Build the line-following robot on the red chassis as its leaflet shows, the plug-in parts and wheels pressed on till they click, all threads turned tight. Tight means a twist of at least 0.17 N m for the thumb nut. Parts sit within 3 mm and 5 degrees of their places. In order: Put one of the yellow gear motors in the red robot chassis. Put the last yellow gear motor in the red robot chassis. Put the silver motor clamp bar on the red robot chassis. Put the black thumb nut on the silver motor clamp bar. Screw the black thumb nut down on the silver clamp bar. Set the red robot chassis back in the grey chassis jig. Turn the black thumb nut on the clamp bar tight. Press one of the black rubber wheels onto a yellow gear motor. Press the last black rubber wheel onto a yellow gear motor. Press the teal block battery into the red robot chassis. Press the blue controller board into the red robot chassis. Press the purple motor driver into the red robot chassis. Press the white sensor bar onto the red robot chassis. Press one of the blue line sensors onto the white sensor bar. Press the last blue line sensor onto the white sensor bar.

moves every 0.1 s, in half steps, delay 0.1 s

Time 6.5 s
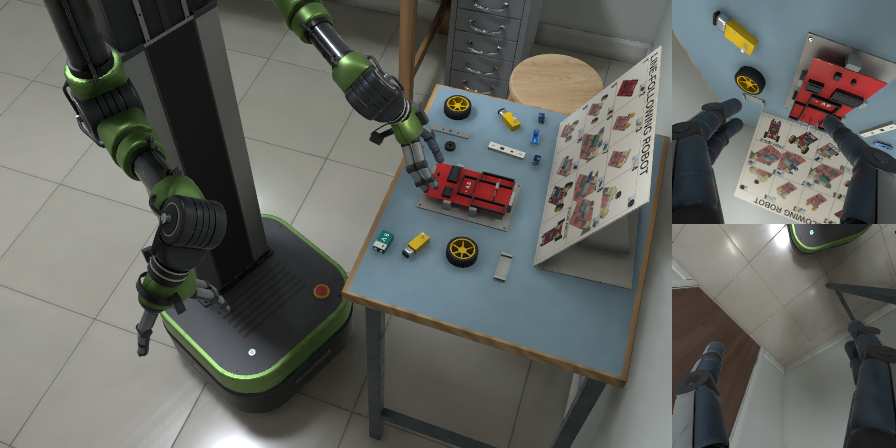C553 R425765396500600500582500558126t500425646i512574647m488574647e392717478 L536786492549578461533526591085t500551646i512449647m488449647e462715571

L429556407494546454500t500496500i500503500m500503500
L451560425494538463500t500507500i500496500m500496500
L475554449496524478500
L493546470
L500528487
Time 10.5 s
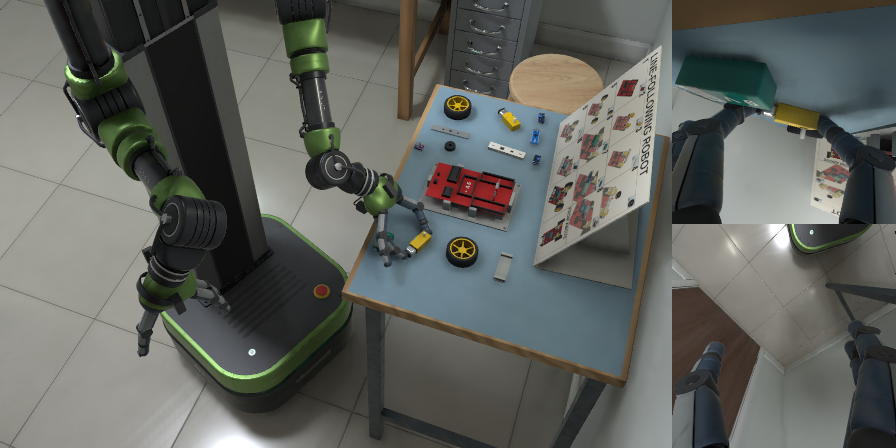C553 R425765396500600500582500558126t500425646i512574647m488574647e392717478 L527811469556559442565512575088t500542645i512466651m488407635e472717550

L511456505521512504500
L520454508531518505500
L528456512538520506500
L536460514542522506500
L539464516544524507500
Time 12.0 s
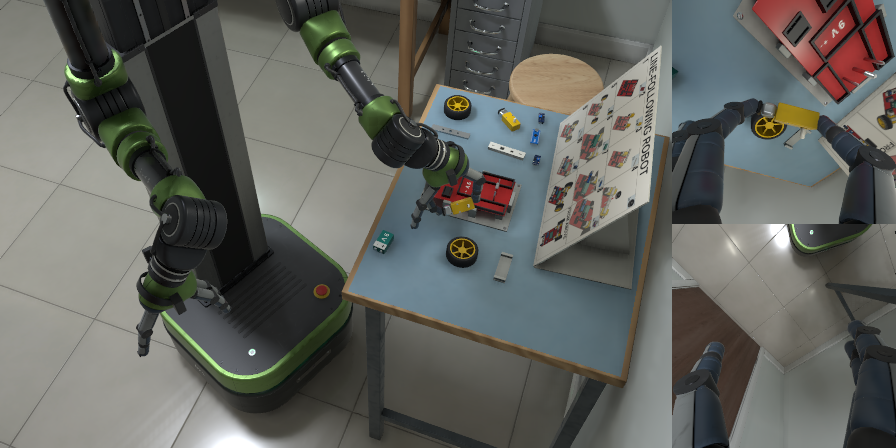C553 R425765396500600500582500558126t500425646i512574647m488574647e392717478 L549793478524597498594477525088t500542645i512466651m488407635e477717545

L559494521564534511500
L559500521562534511500
L557512520562534511500
L553522520558532510500
L537532515547526509500
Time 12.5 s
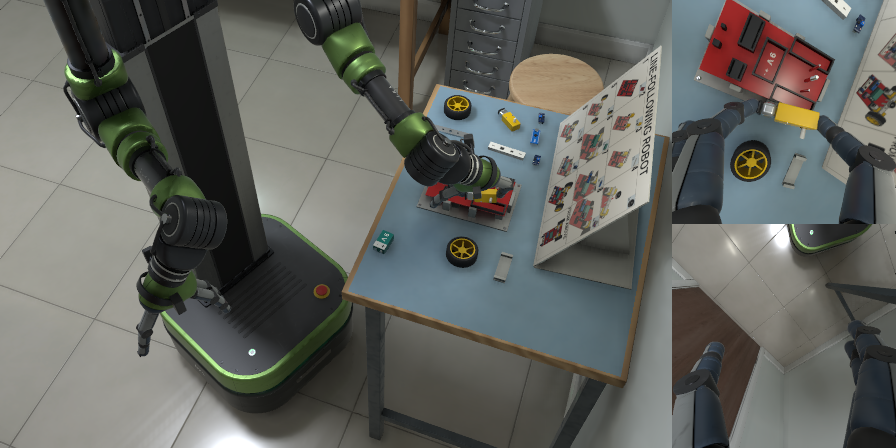C553 R425765396500600500582500558126t500425646i512574647m488574647e392717478 L561793483519591537598483491088t500542645i512466651m488407635e488713530

L522536509533518506500
L509534505519512503500
L501528503
hold
L497508501
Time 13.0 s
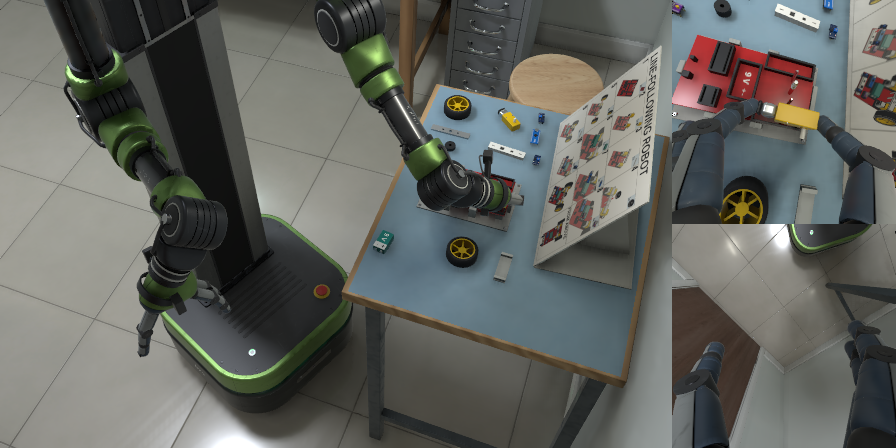C553 R425765396500600500582500558126t500425646i512574647m488574647e392717478 L566800485522580555596491475088t500542645i512466651m488407635e497706517

L499502502
hold
hold
hold
R499502502 L499496502
R499510502e501510498 Le495518511
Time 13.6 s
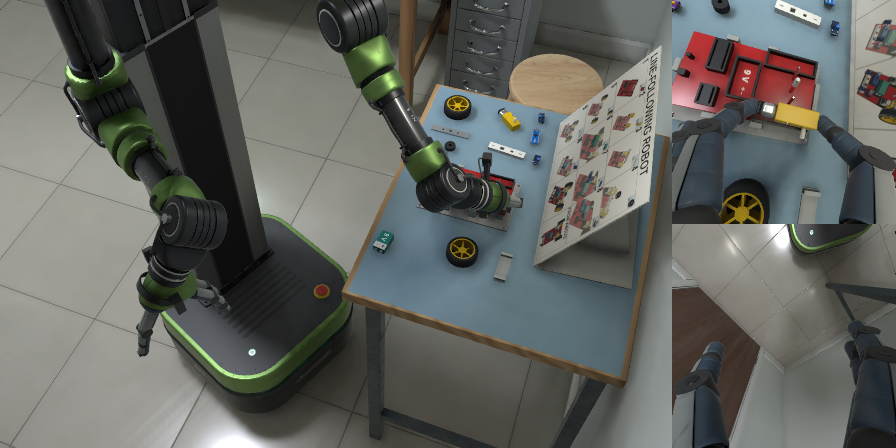C553 R425765396500600500582500558126t500425646i512574647m488574647e392717478 L566801485522581555596491475088t500542645i512466651m488407635e498705516

R499520502e501522498 Le488534519
R499528502e501532498 Le484546526
R499528502e501532498 L499498502e485546524
R499524502e501528498 Le489538517
hold
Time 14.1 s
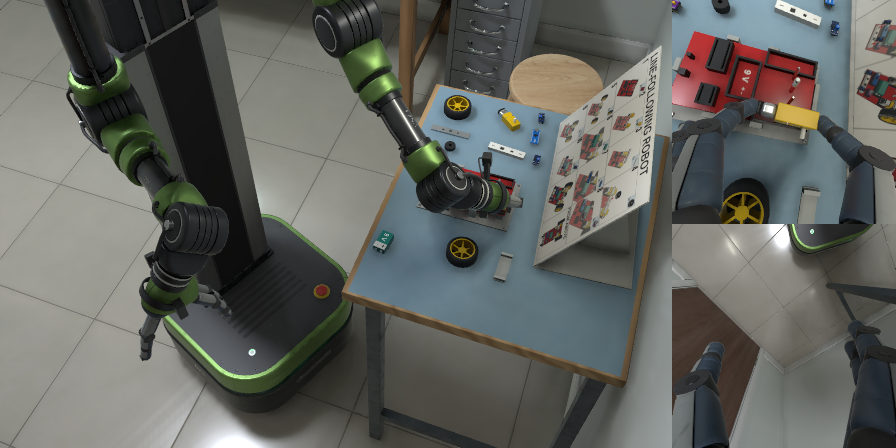C553 R425769396500600500582500558126t500425646i512574647m488574647e392721478 L566801485522581555596491475088t500542645i512466651m488407635e495712520

hold
hold
hold
L496500503502498501500
L496502503504496502500
L495502502504494502500
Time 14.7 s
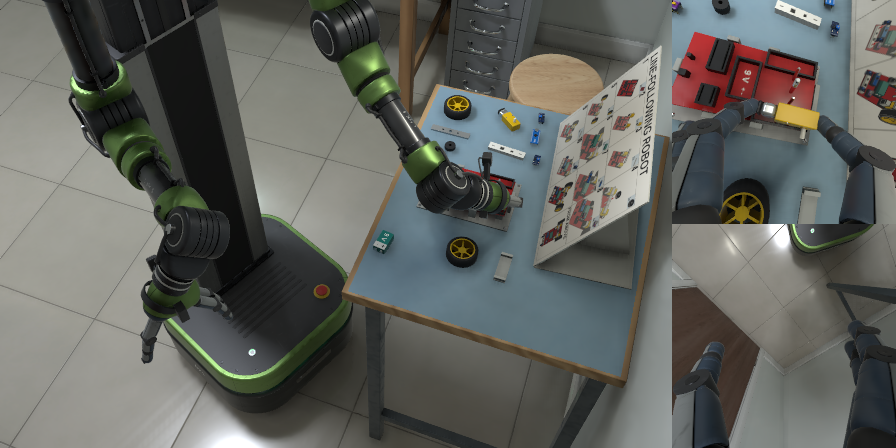C553 R425771396500600500582500558126t500425646i512574647m488574647e392723478 L566801485522580555596491475088t500542645i512466651m488407635e495714521

R499500502 L495502502504494502500
L496500503
L498498504502498501500
hold
hold
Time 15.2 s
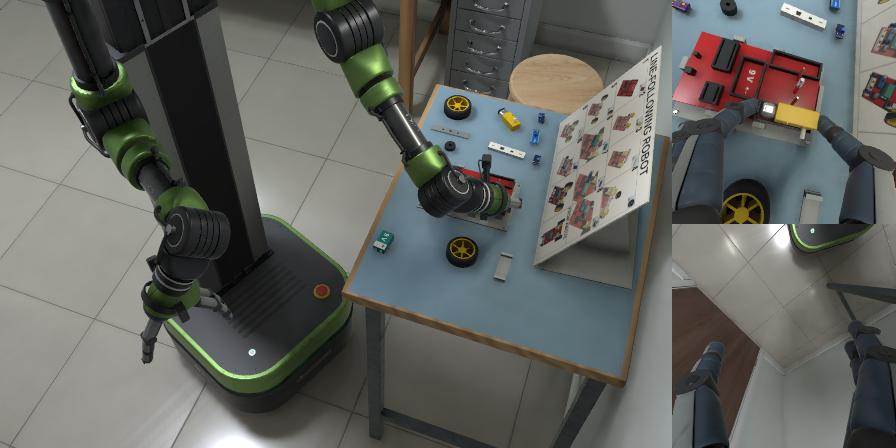C553 R425771396500600500582500558126t500425646i512574647m488574647e392723478 L566801485519579558597493478088t500542645i512466651m488407635e496713518

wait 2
L499500502497500501500
L498502504495502502500
L498504504
L498504504
L499506502
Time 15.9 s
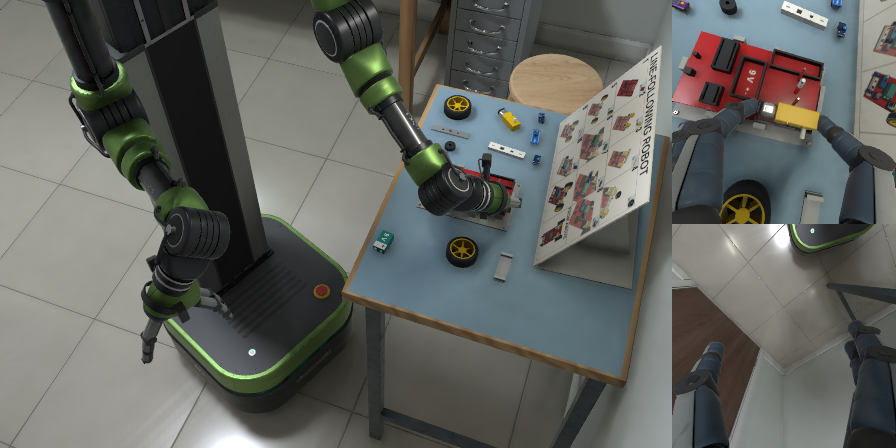C553 R425771396500600500582500558126t500425646i512574647m488574647e392723478 L565802486519580556597493478088t500542645i512466651m488407635e496713520

L499508502
L500510500
L500512500
L499512502
L498510504
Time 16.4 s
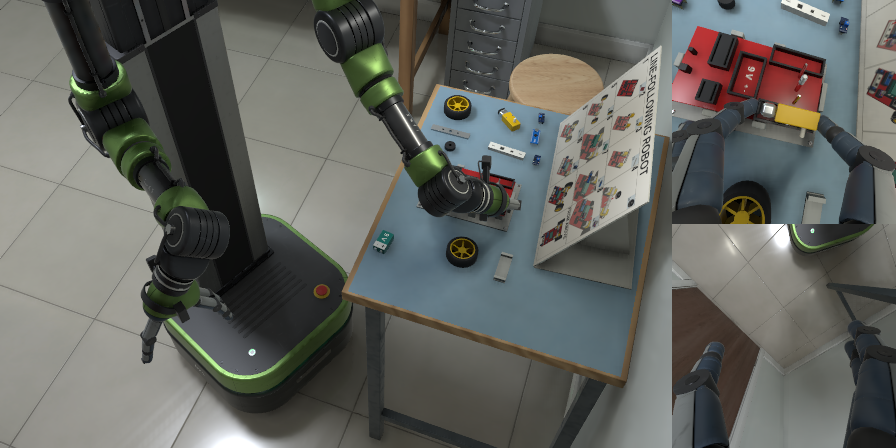C553 R425771396500600500582500558126t500425646i512574647m488574647e392723478 L566803486519581556597493477088t500542645i512466651m488407635e497713518

hold
hold
hold
L499498502
L499494502
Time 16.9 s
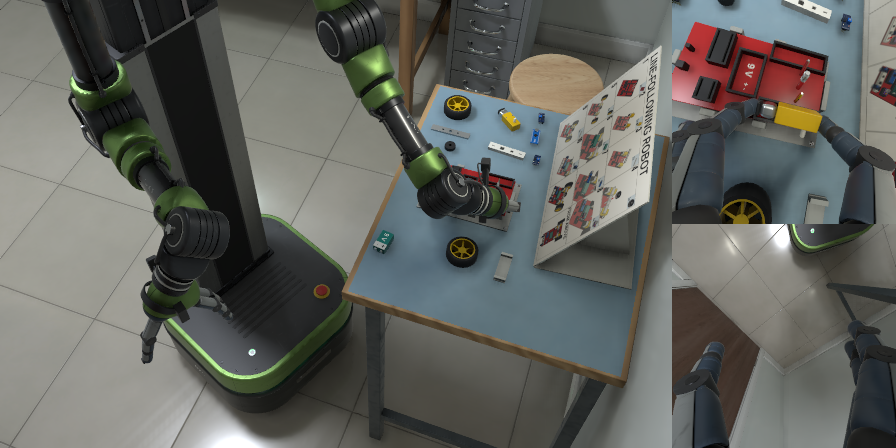C553 R425771396500600500582500558126t500425646i512574647m488574647e392723478 L565805486519581556597493477088t500542645i512467651m488407635e497712517

L499490502
L499486502
L499484502
L499488502
L499492502
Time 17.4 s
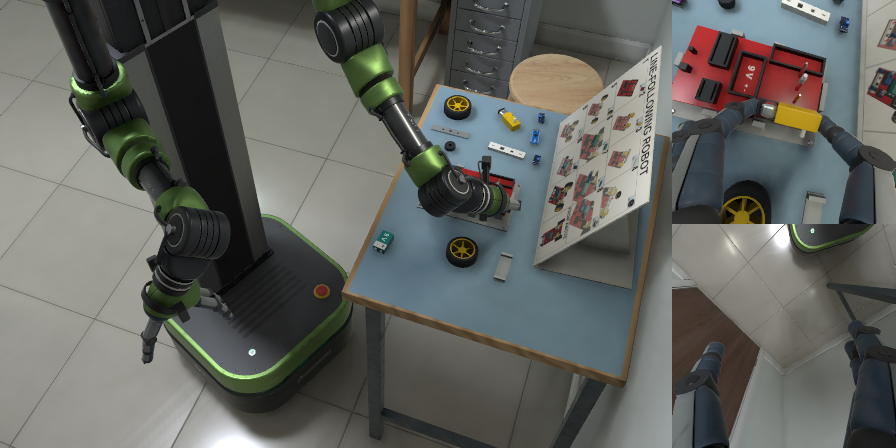C553 R425771396500600500582500558126t500425646i512574647m488574647e392723478 L565803486519581556597493477088t500542645i512466651m488407635e496713519

hold
hold
hold
L499498502494498504500
L500496504488498505500
L499496506481500511500
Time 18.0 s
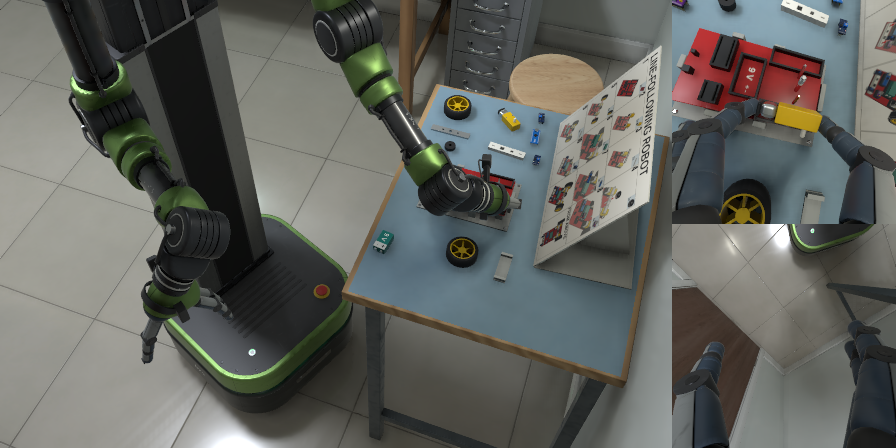C553 R425771396500600500582500558126t500425646i512574647m488574647e392723478 L565802485518581555597494478088t500542645i512466651m488407635e496713520

L501494507475500514500
L503494508468500518500
L503494508464500517500
L501494507465500516500
L502494505470500514500
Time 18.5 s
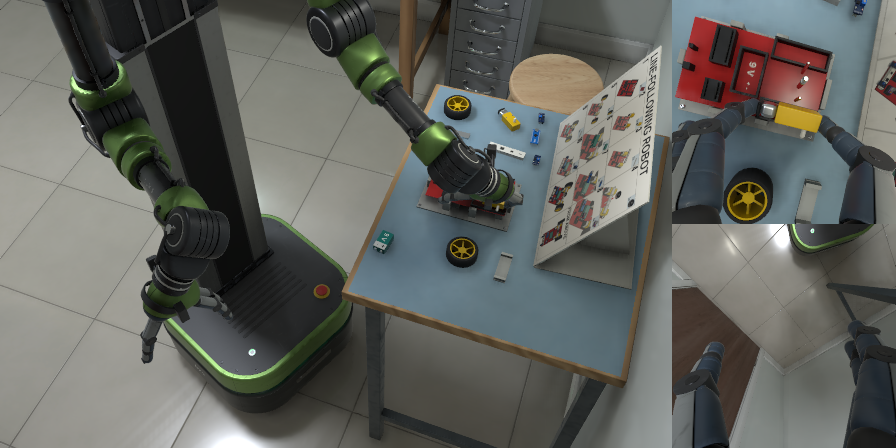C553 R425771396500600500582500558126t500425646i512574647m488574647e392723478 L566802486509591540598499479089t500542645i512466651m488407635e492718529

L500494504477500510500
L501496503485500508500
L498498504491498504500
L499498502
L499498502
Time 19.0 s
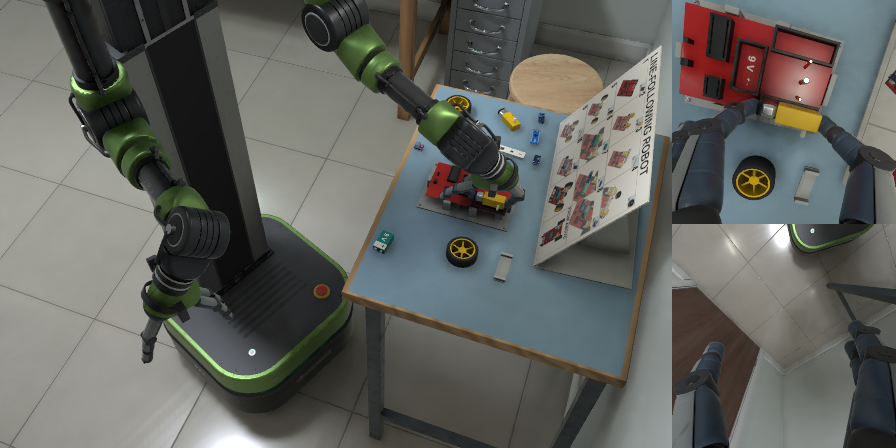C553 R425771396500600500582500558126t500425646i512574647m488574647e392723478 L566801486502597524598503479089t500542645i512466651m488407635e490720535

hold
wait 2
L499500502498502499500
L499504502
L499506502
L499506502
